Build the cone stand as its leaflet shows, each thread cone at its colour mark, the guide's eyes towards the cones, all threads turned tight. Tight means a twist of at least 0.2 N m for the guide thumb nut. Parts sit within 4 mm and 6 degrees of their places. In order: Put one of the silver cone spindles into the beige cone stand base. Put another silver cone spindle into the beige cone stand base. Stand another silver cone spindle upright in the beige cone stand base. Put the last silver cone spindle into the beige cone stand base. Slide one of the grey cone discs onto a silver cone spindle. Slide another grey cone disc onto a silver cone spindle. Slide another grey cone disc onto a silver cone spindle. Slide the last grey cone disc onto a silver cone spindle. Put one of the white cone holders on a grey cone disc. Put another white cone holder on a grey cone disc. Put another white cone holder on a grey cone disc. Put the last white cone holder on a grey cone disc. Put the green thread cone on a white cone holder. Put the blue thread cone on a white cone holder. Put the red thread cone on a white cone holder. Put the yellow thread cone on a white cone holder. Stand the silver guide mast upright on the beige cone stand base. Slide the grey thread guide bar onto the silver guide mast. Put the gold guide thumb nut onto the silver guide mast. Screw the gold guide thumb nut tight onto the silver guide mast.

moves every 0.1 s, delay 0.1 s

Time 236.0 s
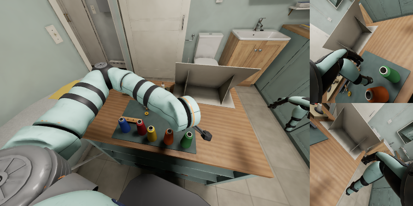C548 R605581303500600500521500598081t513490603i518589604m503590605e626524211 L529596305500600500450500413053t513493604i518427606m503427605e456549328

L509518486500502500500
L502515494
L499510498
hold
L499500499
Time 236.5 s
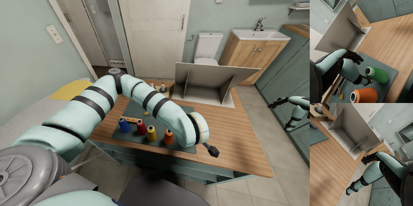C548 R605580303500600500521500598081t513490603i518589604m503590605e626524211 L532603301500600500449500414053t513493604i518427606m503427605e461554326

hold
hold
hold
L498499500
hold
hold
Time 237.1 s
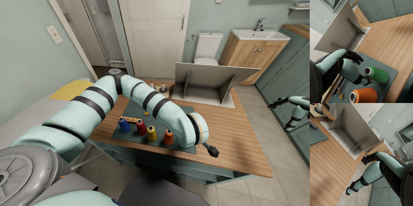C548 R605581303500600500521500598081t513490603i518589604m503590605e626524211 L532603301500600500449500414053t513493604i518427606m503427605e461554327

L499510499
L499521499
L498522500500500499500e496524498
L498518500e496521497
L498510499
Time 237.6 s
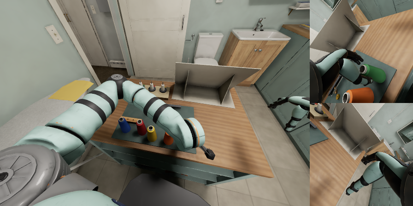C548 R605580303500600500521500598081t513490603i518589604m503590605e626524211 L531611301500600500449500414053t513493604i518427606m503427605e459562326

hold
hold
Lt500496500i500501499m500503500
Lt500490500i500507499m500508500
Lt500488500i500512500m500512500
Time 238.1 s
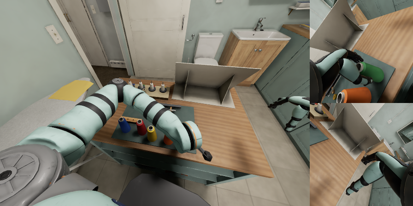C548 R605580303500600500521500598081t513490603i518589604m503590605e626524211 L531613301501600500449500414050t513492604i518429605m503429605e459563326

Lt500498500i500502500m500501500
Lt500494499i500504500m500501500
Lt500488498i499507499m500503499
Lt501486497i499509499
Lt501490498m500504499
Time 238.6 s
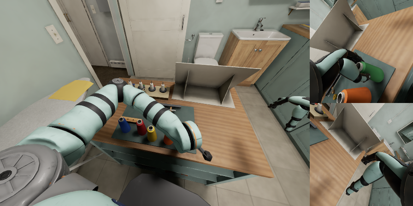C548 R605580303500600500521500598081t513490603i518589604m503590605e626524211 L531613301501600500449500414031t513481604i518438605m503436605e459563326

Li500507499m500505499
hold
Lt501490498i500508499
hold
Lt500489498
L499496500t500488498
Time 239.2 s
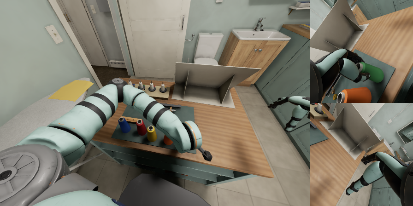C548 R605580303500600500521500598081t513490603i518589604m503590605e626524211 L532613301501600500449500414030t513481604i518439605m503437605e459563326

L498484502
L494471507t501487497i500509498m501505499
L486470519500499500500
L479475532
L474481540500499500500
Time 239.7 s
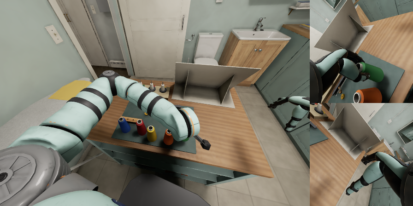C548 R604580303500600500521500598081t513490603i518589604m503590605e626524211 L526602310501600500450500414030t513481604i518439605m504437605e449555328

L472486543500498500500
L472488544
L473488544501498500500
L473488543
L472488543500498500500
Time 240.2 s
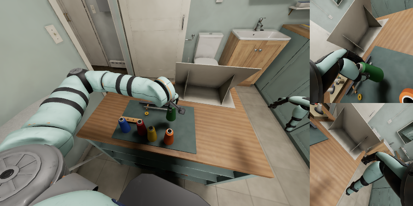C548 R605580303500600500521500598081t513490603i518589604m503590605e626524211 L512595335501600500452500412030t513481604i518439605m504437605e426552326

L472489543
L472488543501499500500
L473488543501498500500
L473488543
L473488543500498500500
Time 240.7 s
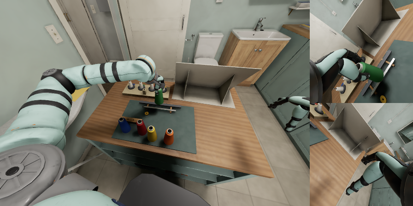C548 R605580303500600500521500598081t513490603i518589604m503590605e626524211 L496589359501600500455500411030t513481604i518439605m504437605e412549321

L473489543t502487497i499508498
L473488543501498500500
L473488542
L473488542501498501500
L473488543
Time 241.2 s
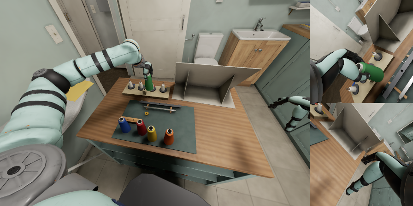C548 R605580303500600500521500598081t513490603i518589604m503590605e626524211 L481584384500600499458499409030t513481604i518439605m504438605e411548320

L473488543501498500500
L474489542
L476492540
L479498535501498500500
L485510523
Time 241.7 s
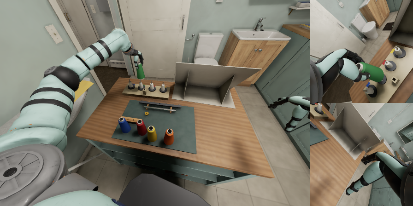C548 R605580303500600500521500598081t513490603i518589604m503590605e626524211 L467580407501600499460499408030t513481604i518439605m504438605e419548324

L493517511
L498515503
L499509499
L500503498501500501500
hold
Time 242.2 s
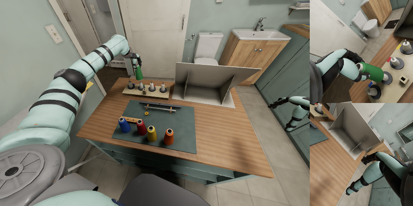C548 R605580303500600500521500598081t513490603i518589604m503590605e626524211 L465587410500600500461500408030t513481604i518439605m504438605e421551324

hold
hold
L500499499
hold
L500498498
hold
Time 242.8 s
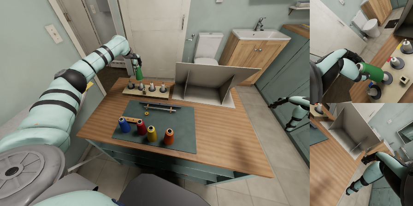C548 R605580303500600500521500598081t513490603i518589604m503590605e626524211 L465588410500600500461500408030t513481604i518439605m504438605e421552324

hold
L500500498
L500503498
L500511498
L500518498
L500524498
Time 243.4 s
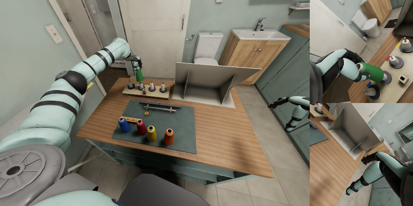C548 R605580303500600500521500598081t513490603i518589604m503590605e626524211 L465593410500600500460500408030t513481604i518439605m504438605e421554324

L500527499
L500525499
L500520498
L499512498
L499505498
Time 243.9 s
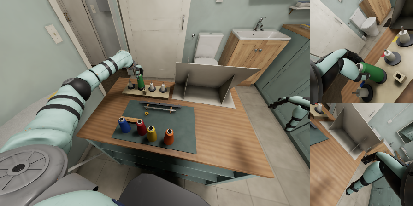C548 R605580303500600500521500598081t513490603i518589604m503590605e626524211 L465606410500600500460500408030t513481604i518439605m504438605e421560324

L500501499
L500499499
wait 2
Lt501489498i500506499m499503500
Lt500496500i500502500m500501500
Lt500501500i500499500m500499500
Lt500501500i500499500
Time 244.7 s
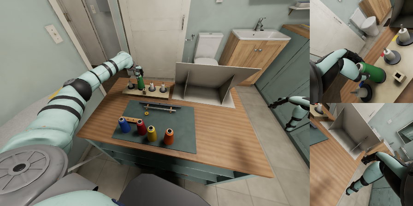C548 R605580303500600500521500598081t513490603i518589604m503590605e626524211 L465607410500600500461500408032t513482605i518438605m503437605e422561324

Lt500502500i500498500m500498500
Lt500502500i500498500m500497500
Lt500507500i500494500m500494500
Lt500510500i500491500m500491500
Lm500494500
hold
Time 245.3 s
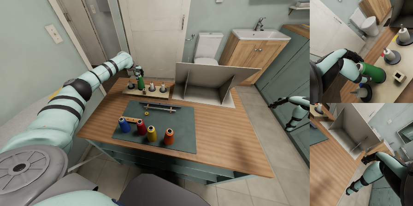C548 R605580303500600500521500598081t513490603i518589604m503590605e626524211 L465607410500600500460500408050t513492605i518429605m503428605e422561324

Li499499500
hold
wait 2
L500495498
L500483498
L499470497
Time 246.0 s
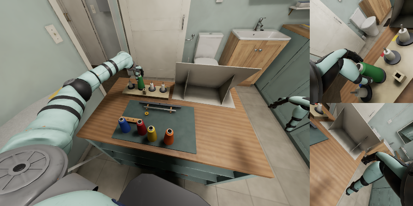C548 R605580303500600500521500598081t513490603i518589604m503590605e626524211 L466605410500600500460500408053t513494605i517428605m503427605e421559324

L497461489500503500500
L496461477500508500500
L492475463500513500500
L490491452499516499500
L490500447499518499500
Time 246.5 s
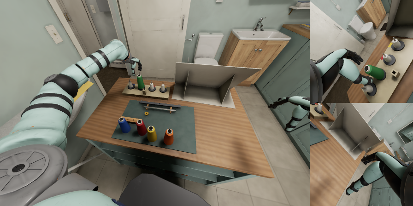C548 R605580303500600500521500598081t513490603i518589604m503590605e626524211 L463589398500600501448501415053t513494605i517428605m503427605e405553317

L490502447499518500500
L490502447498518500500e468488475
L490502446498519500500
L490503446498519500500
L491502447499518499500
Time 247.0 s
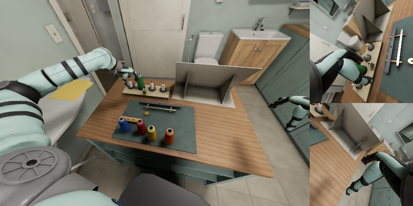C548 R605580303500600500521500598081t513490603i518589604m503590605e626524211 L458590369500600501422501438053t513494605i517428605m503427605e386546301

L490502447499518499500
L490502446498519500500
L490502446498519500500
L491502447499518500500
L491505450499517500500
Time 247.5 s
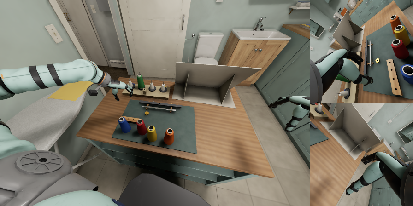C548 R605580303500600500521500598081t513490603i518589604m503590605e627524211 L453592340500600501405501468053t513494605i517428605m503427605e379527284

L492509455498515500500
L494515469498511500500
L496520482499506500500
L497518491499503500500
L498511497
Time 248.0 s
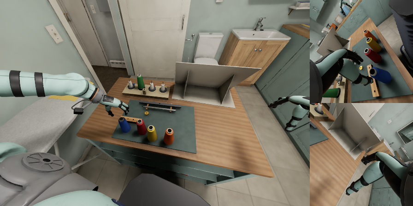C548 R605580303500600500521500598081t513490603i518589604m503590605e626524212 L450600323500600500401500488053t513494605i517428605m503427605e380520280

L499504499
L500500498
L500499498
hold
hold
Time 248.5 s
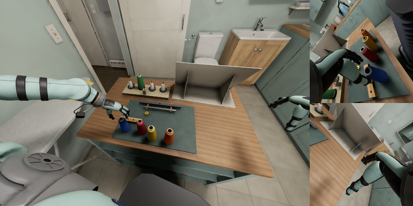C548 R605580303500600500521500598081t513490603i518589604m503590605e626524211 L450603323500600500401500488053t513494605i517428605m503427605e380522281

L500510499
L501521498
L500522499
L499518499
L500510498
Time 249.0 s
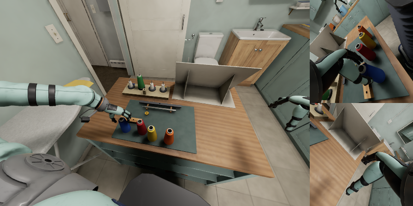C548 R605580303500600500521500598081t513490603i518589604m503590605e627524211 L450612322500600500401500488053t513494605i517428605m503427605e378530284

hold
hold
Lt499498500i500503500m500503500
Lt499492500i500509500m500508500
Lt500489500i500512500m500512500
Lt500490500i500505500m500507500
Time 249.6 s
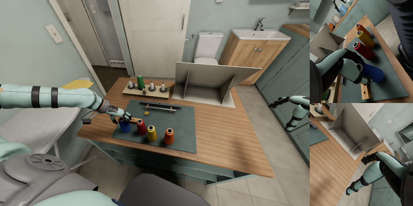C548 R605580303500600500521500598081t513490603i518589604m503590605e627524211 L450613322500600500401500488043t512489605i517434605m503433605e378531284

Lt500497500i500505500m500505500
L499498499t500501500i500501500m500501500
Lt500496499i500504500m500502500
Lt501490498i500506499m500502499
Lm500503499
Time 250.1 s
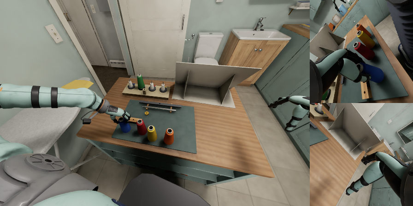C548 R605580303500600500521500598081t513490603i518589604m503590605e627524211 L450613322500600500401500488031t513483605i517440605m503438605e378531284

Lt500490498i500507498m500505498
Lm500506499
hold
Lt501490498i500507499
Lt501489498m500504499
hold
L500499499t500488498
hold
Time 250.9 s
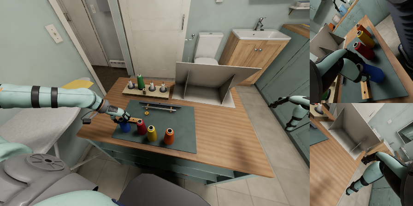C548 R605580303500600500521500598081t513490603i518589604m503590605e626524211 L450613322500600500401500488030t513483604i518441605m503440605e378531284

Lm501505499
hold
Lt501490498m500504499
Li499506499
L500490501t500491499i499505499
L500476503500499500500
L499469514500495500500t500492499
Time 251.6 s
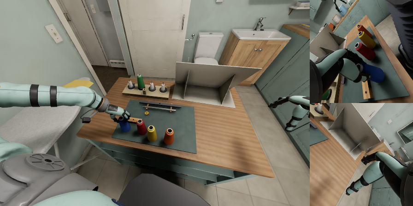C548 R605580303500600500521500598081t513490603i518589604m503590605e627524211 L451608323500600500401500488030t513483605i517441605m503440605e379527283

L498469530500490500500t500493499i500504499m501503499
L497475542500486500500t500494499i500503499
L496481548501484499500t500495499m500502499
L496484551501483500500
L497484551501483500500t500492498i500504499m500503499
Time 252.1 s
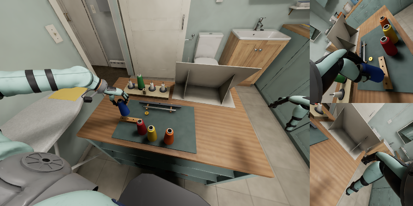C548 R605580303500600500521500598081t513490603i518589604m503590605e627524211 L449596347500600499407500462031t513484605i518441605m503439605e379534288

L497484550501483500500t501488498i500507499m500505499e509523523
L497484549501483500500t501486497i500508498
L497484550501483501500t501486497
L497485550501483501500t501486497i499509498m501506498
L497484550502483500500i499508498
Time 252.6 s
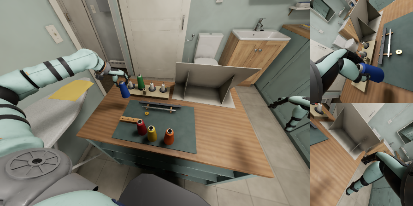C548 R605580303500600500521500598081t513490603i518589604m503590605e627524211 L447588375501600499424500435029t513483604i518441605m503440605e387545302

L497484550502483501500
L497484550501483501500
L497484551501483501500
L498487549502483501500
L498491546502484501500
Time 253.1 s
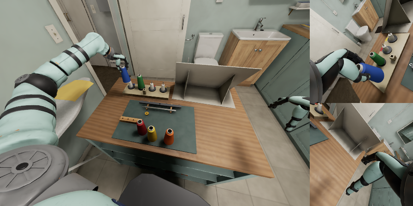C548 R605580303500600500521500598081t513490603i518589604m503590605e627524211 L445581403501600498448499414029t513483604i517441605m504440605e406548317

L498500536502487501500
L499512521502492501500
L499517509502496501500
L499513502
L499506499
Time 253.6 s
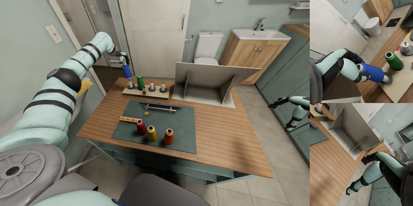C548 R605580303500600500521500598081t513490603i518589604m503590605e626524211 L444586415501600499460500408029t513483604i517441605m504440605e418550323

L500501499501500501500
hold
hold
hold
hold
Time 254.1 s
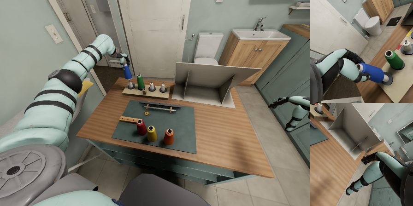C548 R605580303500600500521500598081t513490603i518589604m503590605e626524211 L444587415500600500460500408029t513483604i517441605m504440605e418551323

hold
hold
L500499498
L500498497
hold
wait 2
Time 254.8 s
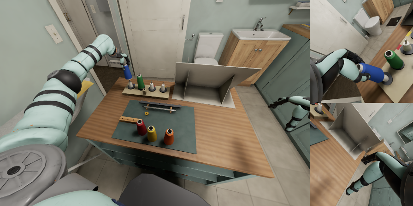C548 R605580303500600500521500598081t513490603i518589604m503590605e626524211 L444587415500600500460500408029t513483604i517441605m504440605e417551323

L500500498
L499503498
L499509499
L500515499
L500522498
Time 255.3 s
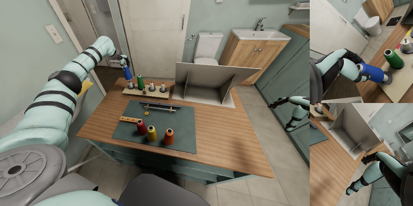C548 R605580303500600500521500598081t513490603i518589604m503590605e626524211 L444591415500600500460500408029t513483604i517441605m504440605e417553323

L500528498
L500528498
L500524498
L501515498
L501506498
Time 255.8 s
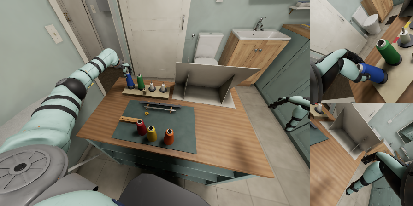C548 R605580303500600500521500598081t513490603i518589604m503590605e626524211 L444606415500600500460500408029t513483604i517441605m504440605e418560322

L500500498
hold
L499499499
hold
hold
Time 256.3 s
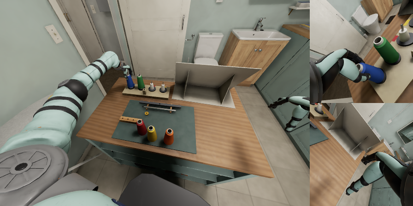C548 R605580303500600500521500598081t513490603i518589604m503590605e626524211 L444607415500600500460500408029t513483604i517441605m504440605e418560323

Lt500489498i500506499m500505499
Lt500496500i500502500m500502500
Lt500501500i500499500m500499500
Lt500501500i500499500m500499500
Lt500502500i500498500m500498500
Lt500502500i500498500m500497500
Lt500505500i500493500m500494500
Lt500509500i500489500m500490500
